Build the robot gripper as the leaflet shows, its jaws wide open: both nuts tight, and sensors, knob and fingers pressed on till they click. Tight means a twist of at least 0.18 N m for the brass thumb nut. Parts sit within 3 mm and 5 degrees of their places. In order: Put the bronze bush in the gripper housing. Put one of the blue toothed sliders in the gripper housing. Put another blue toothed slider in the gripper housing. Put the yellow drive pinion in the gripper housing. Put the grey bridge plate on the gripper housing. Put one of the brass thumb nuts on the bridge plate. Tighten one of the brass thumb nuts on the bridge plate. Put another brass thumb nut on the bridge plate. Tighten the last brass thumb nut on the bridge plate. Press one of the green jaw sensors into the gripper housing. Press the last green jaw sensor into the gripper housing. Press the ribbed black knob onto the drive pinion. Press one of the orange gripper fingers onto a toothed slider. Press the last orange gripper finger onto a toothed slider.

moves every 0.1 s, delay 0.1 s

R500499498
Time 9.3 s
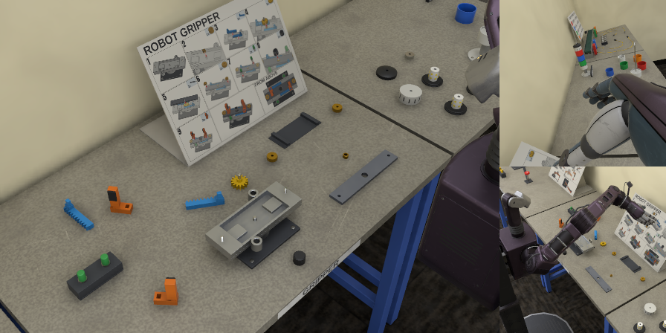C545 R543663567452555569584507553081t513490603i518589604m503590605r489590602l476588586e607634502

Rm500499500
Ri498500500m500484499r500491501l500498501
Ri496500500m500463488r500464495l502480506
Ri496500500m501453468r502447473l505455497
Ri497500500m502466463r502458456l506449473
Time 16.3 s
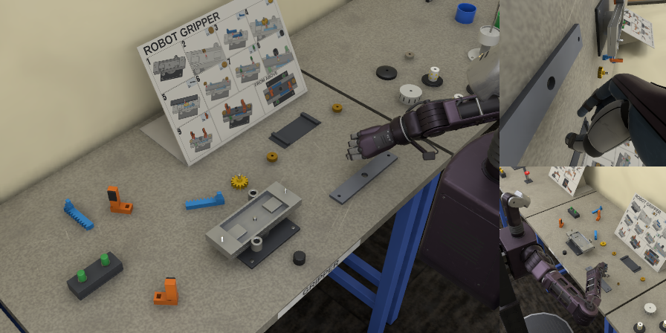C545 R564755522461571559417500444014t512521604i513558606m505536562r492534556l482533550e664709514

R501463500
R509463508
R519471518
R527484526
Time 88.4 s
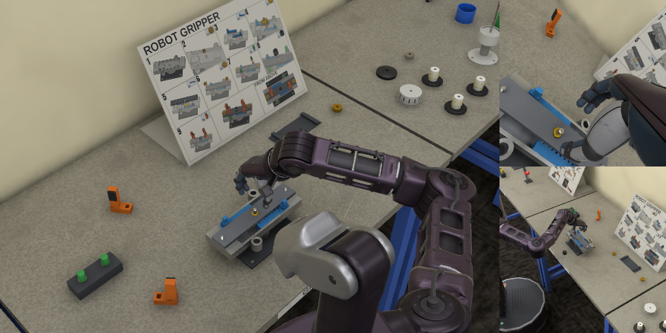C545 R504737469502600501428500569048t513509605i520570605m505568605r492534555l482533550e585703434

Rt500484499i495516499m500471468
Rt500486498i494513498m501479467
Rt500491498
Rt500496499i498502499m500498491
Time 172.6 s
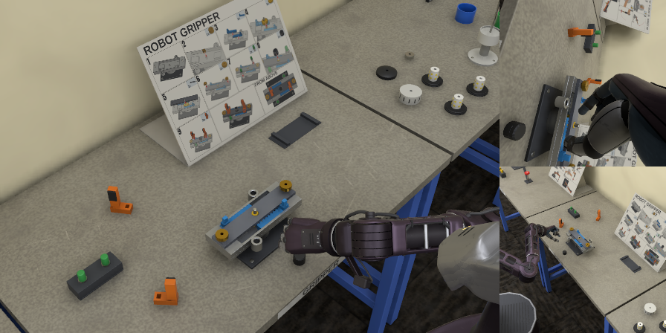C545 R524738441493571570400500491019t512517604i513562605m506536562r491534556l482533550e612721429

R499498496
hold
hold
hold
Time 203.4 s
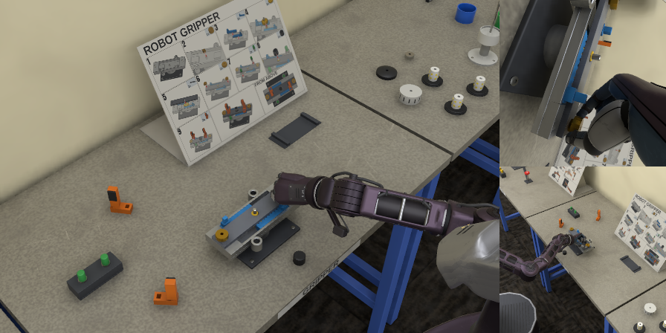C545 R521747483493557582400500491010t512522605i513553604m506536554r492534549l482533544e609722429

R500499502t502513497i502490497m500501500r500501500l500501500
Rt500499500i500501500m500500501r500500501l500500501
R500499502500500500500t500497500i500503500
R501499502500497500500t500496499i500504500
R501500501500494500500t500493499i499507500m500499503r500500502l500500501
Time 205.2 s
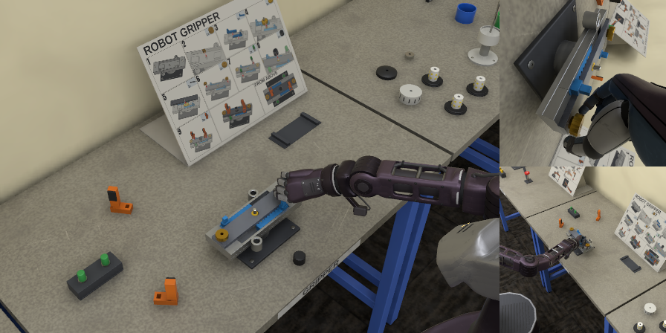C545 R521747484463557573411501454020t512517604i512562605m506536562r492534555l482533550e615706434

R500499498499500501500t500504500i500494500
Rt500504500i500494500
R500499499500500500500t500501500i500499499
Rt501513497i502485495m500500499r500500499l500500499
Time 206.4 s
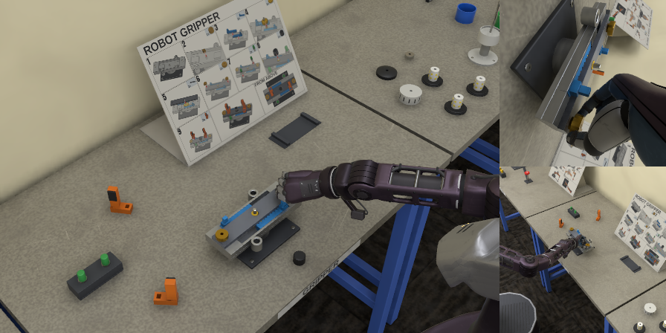C545 R521747484469558576407500462010t511523604i513555605m506536556r492534551l483533546e615706434

R497499498500520500500t507536482m500500498r500500498l500501498
R497499499501521500500
R498498499501517500500m500501499r500501498
R499499501501510500500t507537481i507467482l500501499
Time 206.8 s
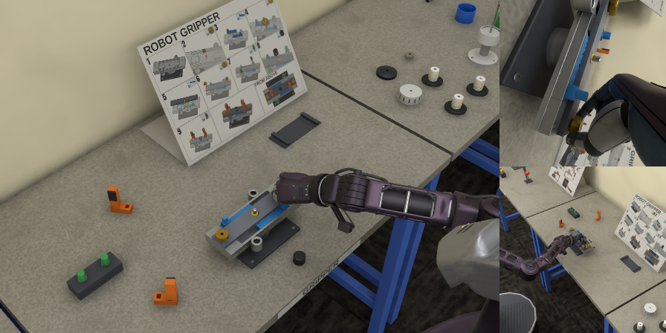C545 R521747483489558581401500487010t512522604i513553604m506536554r492534549l482534544e612717431

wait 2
Rm500501499r499501499l500501500
Rt504529489i505474488
Rt501510497i501490497m500499500r501500500
R500499502t500499500i500501500m500499501r501499501l500499500
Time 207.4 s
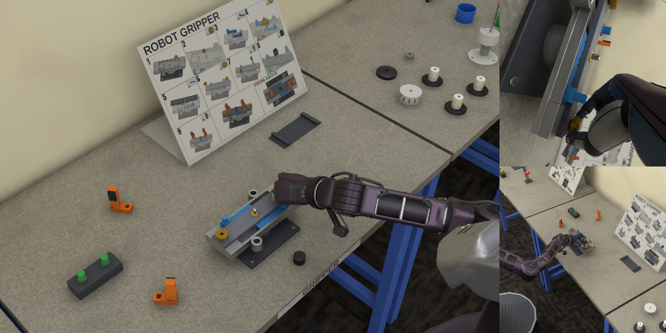C545 R521747483493557582400499492011t512522604i513553604m506538552r491536547l482535543e610720430

Rt500497500i500503500
Rt500496500i500505500
Rt500494499i500507500m500500504r499500502l501499502
Rt500497500i500507500m500499506r499499505l501499505
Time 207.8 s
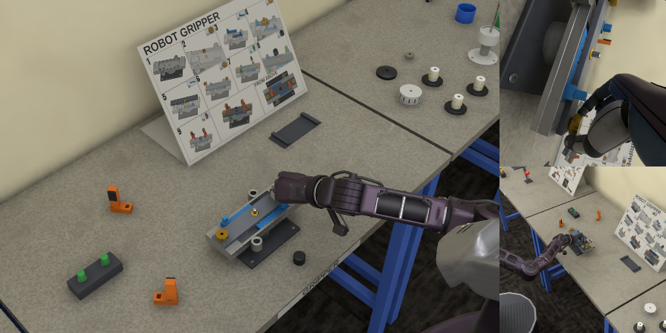C545 R521747484493557582400500492019t512517604i513559605m506537554r492535549l482534543e610720430

Rt501499500i500503500m500499506
Rt501501501i500500501m499500505l500500502
Rr500500502l500500501
R500499499t500501500i500499500l500500501
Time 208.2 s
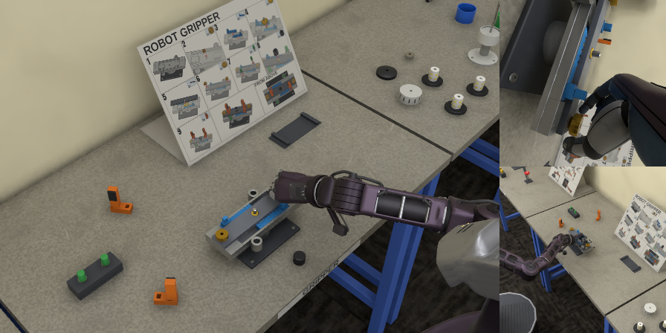C545 R521747484493557582400500492021t513516605i513563606m505536562r492534554l482533548e610720430

Rm500500501r500500502
R500498499l500500501
R499494498l500500501
R499489498l500500501
R500482499
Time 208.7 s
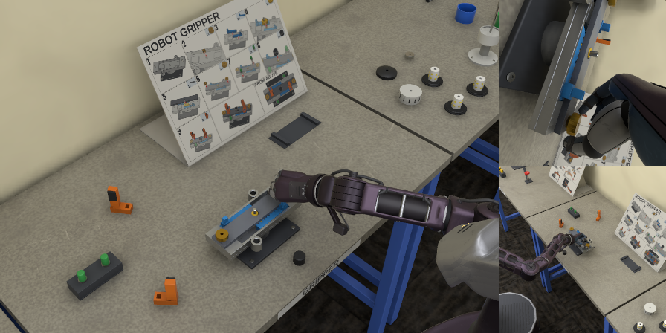C545 R521745484493557582400499492020t513517604i513562605m505536562r492534555l482533549e610719430

R500479499
R500480499
R499485499
R500491499
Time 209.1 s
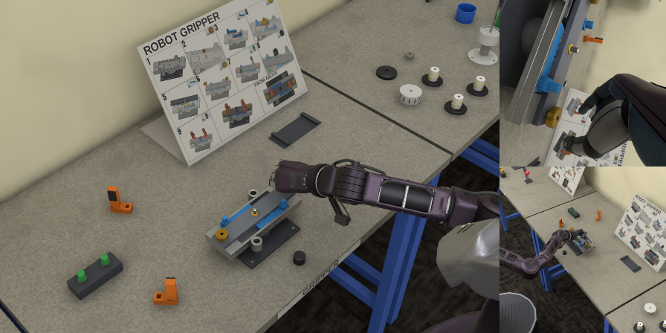C545 R521739484493557582400500492020t513517604i513562605m505536562r492534555l482533550e610716432

hold
hold
hold
B501502504
B503508515
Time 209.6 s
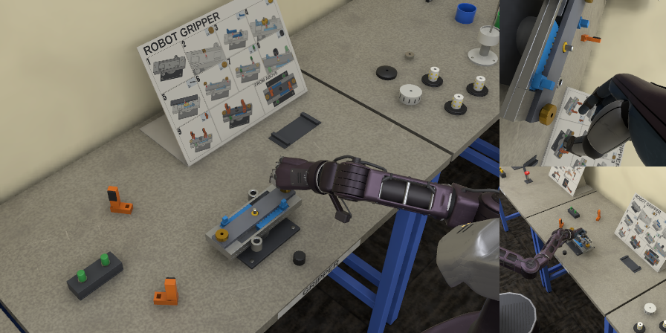C545 R521737484493557582400499492020t513517604i513562605m505536562r492534555l482533550e610715432

B505516531
B507524547
B509531560
B510535568
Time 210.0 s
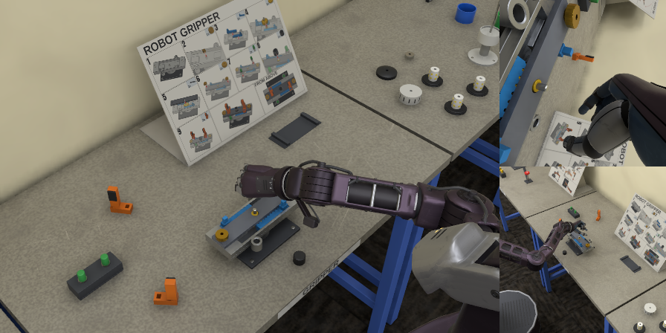C545 R498737477485557580402499482020t513517604i513562605m505536562r492534555l482533550e595715434

B511537572
B511537572
B510534566
B508529557
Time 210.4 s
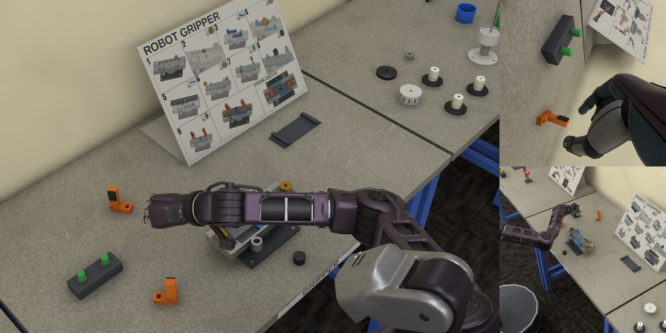C545 R453738456469557576407500462020t513517604i513562605m505536562r492534555l482533550e558715434

B506523544
B504514528
R501499500500500500500
hold
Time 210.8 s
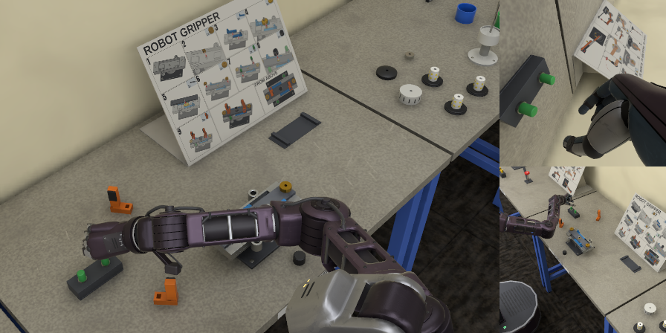C545 R430737439461557572412500452020t513517604i513562605m505536562r492534555l482533550e533715429

hold
hold
hold
hold
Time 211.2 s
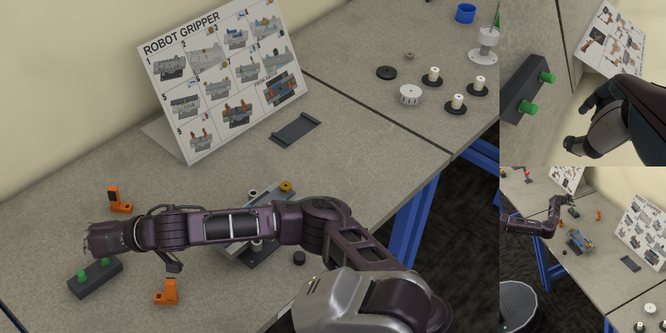C545 R431737441461558572412500452020t513517604i513562605m505536562r492534555l482533550e534715429

hold
Rt500501500
R500499497499502499500t500504500i500497500
R500498494497505499500t501516497i501485497m500500498r500500499l500500499
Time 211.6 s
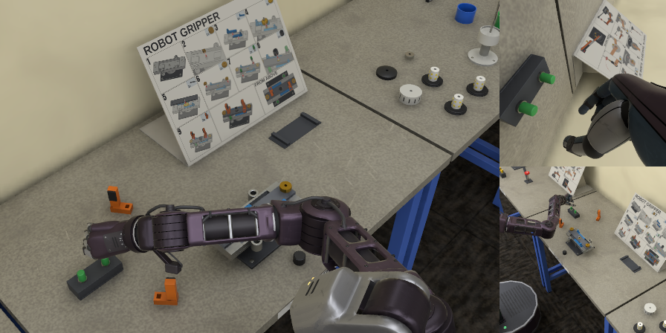C545 R431737440462558572412500453018t513518604i513561605m505536562r492534555l482533550e533715429

R500496491494510498500t500506499i500495499m500501500r500501500l501500500
R500496488493513497500t501518495i502483495m500500499r500500498l500500499
R499497487491515496500t499493502i499506502m500500501r500500501l500500501
R499501488491514496500m500500501
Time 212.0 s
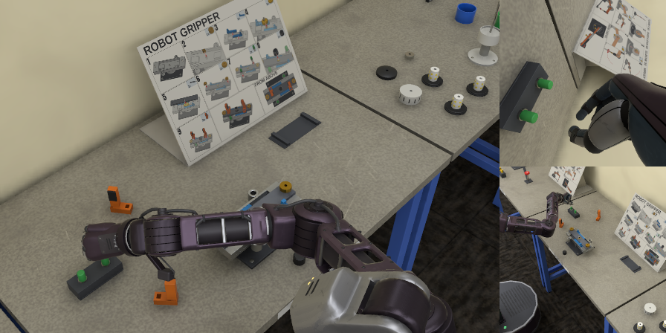C545 R431737437475566571406499467000t513531602i514548603m505536561r492534554l482533549e528715427

R499513493494510497500
R499525498497505499500
R500528502499502500500
R500522502
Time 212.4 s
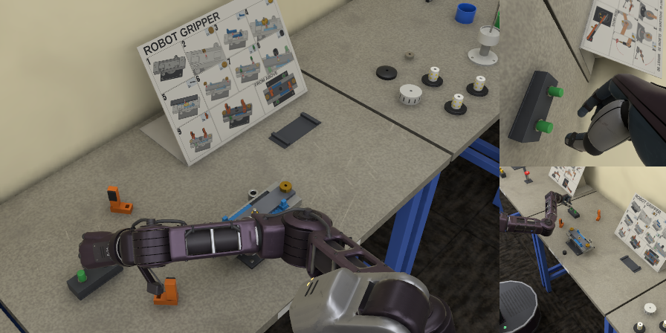C545 R431743436483571569403500476015t512520605i513558606m505537562r492534556l482533550e526718425

R500512500
hold
hold
R500499499
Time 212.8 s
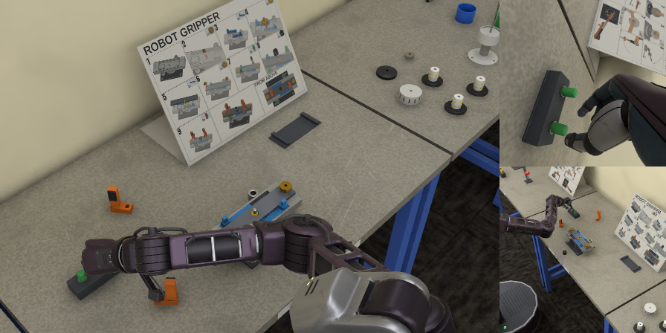C545 R431748436483571569403500476015t512520605i513558606m505537562r492534556l482533550e526721424

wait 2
R498505503
R497511507
R497515509
R498514509
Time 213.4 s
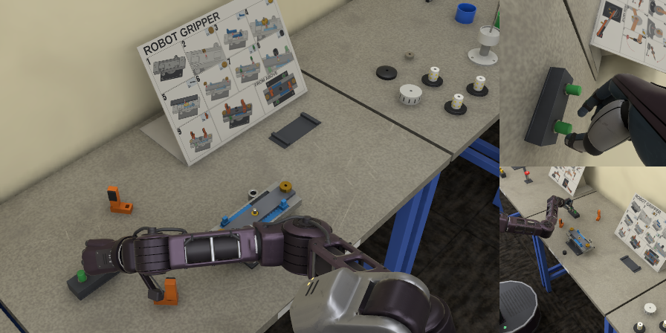C545 R431751438483571569403500476015t512520605i513558606m505537562r492534556l482533550e526721423

R498512508
R499509506
R499505502
hold
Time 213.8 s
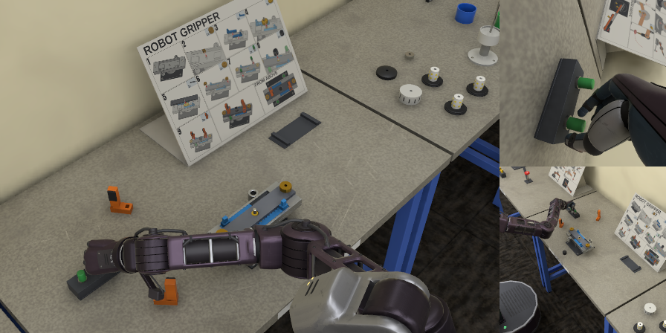C545 R430755442483571569403500477015t512520605i513558606m505537562r492534556l482533550e526723423

hold
R500499499
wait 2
Rt500508500i500494500
hold
R501499499t500508500i500494500
Rt501507500i501494500
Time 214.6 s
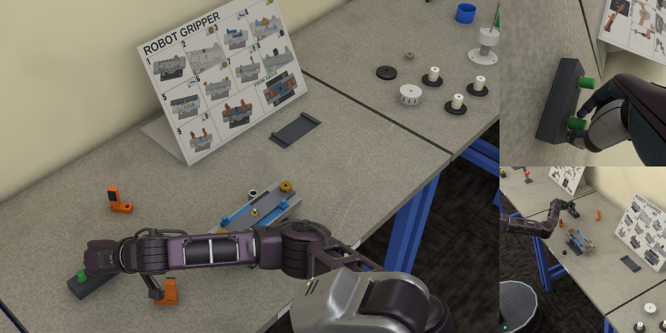C545 R430755442483571569403500476006t512526605i513553606m505537562r492534556l482533550e526723422

Ri500497500
Rt501505498i501494498r500500499
Rt501509496i502489496m500500498r500500498l500500498
Rt501513495i502486495m500500497r500500497l501500498
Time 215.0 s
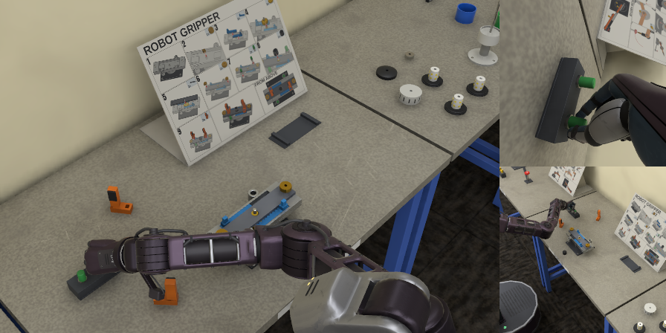C545 R430755442483571569403500476003t513528606i513552606m505537562r492534555l482533550e526723423

hold
Rm500500497r500500498l501500498
Rr500500498
Rm500500497r500500498l500500498
hold
